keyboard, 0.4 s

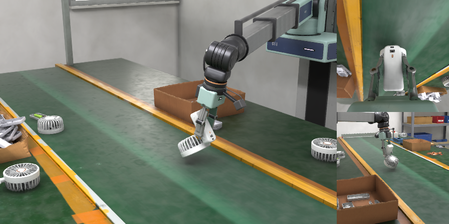R 99 444 1251, -19 97 14, -60 0 -80, 41. Camera 558, 0 30 95, 100 1 0

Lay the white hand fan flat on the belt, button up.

> d1 r13 k10 l13 x10
